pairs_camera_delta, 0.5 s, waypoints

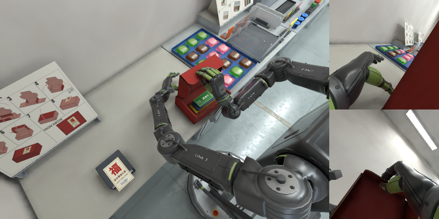R 154 -158 757, -66 -62 44, -6 -53 -85, 1, tips 15 39 124, 21 54 125, 4 54 127, -13 53 124, -27 52 109. L 90 -150 957, 78 -10 62, 31 92 -25, 96, tips 15 13 122, 21 -104 125, 4 -106 125, -13 -107 121, -28 -104 102. Base. Camera 1597, 0 -48 -87

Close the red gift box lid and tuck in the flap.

R: position x=-1 y=+0 z=+2 rotation rx=-0.3 ry=+0.1 rz=+0.0 grip=+74 thumb thumb_x=+0 thumb_y=-35 thumb_z=+1 index index_x=+0 index_y=+44 index_z=-2 middle middle_x=+1 middle_y=+42 middle_z=-4 ring ring_x=+2 ring_y=+42 ring_z=-5 little little_x=-1 little_y=+36 little_z=+0 | L: position x=+0 y=+0 z=+0 rotation rx=-0.1 ry=+0.1 rz=+0.0 thumb thumb_x=+0 thumb_y=+5 thumb_z=-2 index index_x=+0 index_y=-2 index_z=+0 middle middle_x=+0 middle_y=+0 middle_z=+0 ring ring_x=+0 ring_y=+1 ring_z=+0 little little_x=+0 little_y=+0 little_z=+0 | base forward=+0 left=+0 turn_left=+0.0
